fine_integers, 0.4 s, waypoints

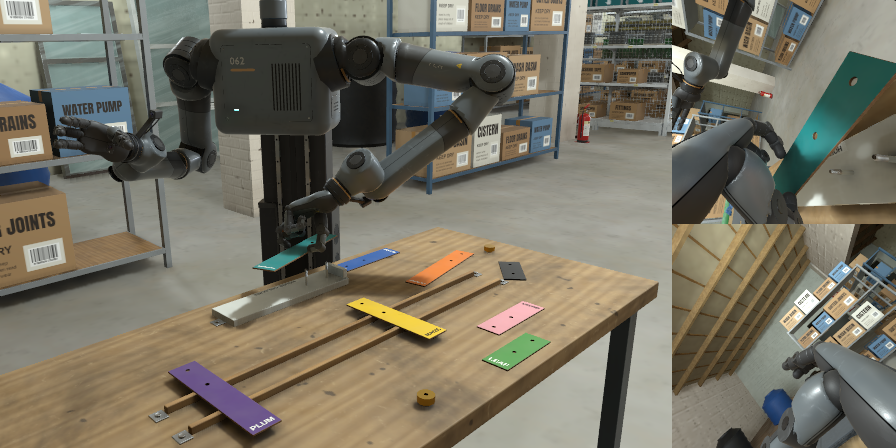R 473 -230 364, 86 51 6, 45 -81 36, 96, tips 17 -13 122, 29 106 123, 6 107 125, -18 107 121. L 329 114 105, 54 -15 -83, 15 98 -8, 27, tips 18 -17 108, 27 -76 109, 6 -45 64, -14 -43 57. Base. Camera 1510 457 525, -94 -20 -28, -21 98 -2
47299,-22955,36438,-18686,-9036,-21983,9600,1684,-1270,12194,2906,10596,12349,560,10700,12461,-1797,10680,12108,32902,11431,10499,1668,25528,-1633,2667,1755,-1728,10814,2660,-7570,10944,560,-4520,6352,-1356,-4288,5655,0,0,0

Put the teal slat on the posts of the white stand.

47300,-22966,36436,-18666,-9038,-21980,9600,1682,-1267,12195,2905,10594,12350,560,10697,12462,-1797,10676,12109,34023,7468,9691,5243,25196,-2588,1132,2025,-3155,10404,2560,-6121,10345,560,-4522,6343,-1349,-4293,5693,-16,1,3
